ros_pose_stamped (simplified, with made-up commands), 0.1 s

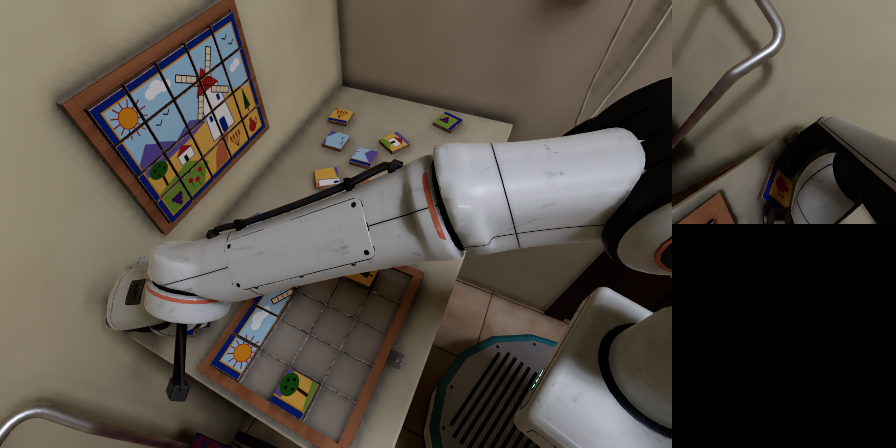R 688 460 863, 19 -17 -97, 78 62 4, 54, tips 20 28 177, 34 104 178, 9 103 178, -14 57 94, -30 55 84. Base. Camera 291 413 1437, 46 -39 -79, -72 -69 -8
pose: {position: {x: 0.6884, y: 0.4595, z: 0.8634}, orientation: {x: 0.433, y: 0.892, z: -0.035, w: 0.125}}
gripper: {position: 0.0544}
thumb: {thumb_x: 0.0204, thumb_y: 0.0278, thumb_z: 0.1766}
index: {index_x: 0.0340, index_y: 0.1039, index_z: 0.1783}
middle: {middle_x: 0.0091, middle_y: 0.1031, middle_z: 0.1776}
ring: {ring_x: -0.0139, ring_y: 0.0571, ring_z: 0.0939}
little: {little_x: -0.0303, little_y: 0.0554, little_z: 0.0841}
base: {forward: 0.0000, left: 0.0000, turn_left: 0.000}

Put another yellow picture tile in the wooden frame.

pose: {position: {x: 0.6880, y: 0.4590, z: 0.8607}, orientation: {x: 0.432, y: 0.892, z: -0.036, w: 0.125}}
gripper: {position: 0.0406}
thumb: {thumb_x: 0.0224, thumb_y: 0.0398, thumb_z: 0.1746}
index: {index_x: 0.0330, index_y: 0.0959, index_z: 0.1773}
middle: {middle_x: 0.0091, middle_y: 0.0981, middle_z: 0.1766}
ring: {ring_x: -0.0139, ring_y: 0.0571, ring_z: 0.0899}
little: {little_x: -0.0293, little_y: 0.0564, little_z: 0.0812}
base: {forward: -0.0002, left: -0.0002, turn_left: 0.000}
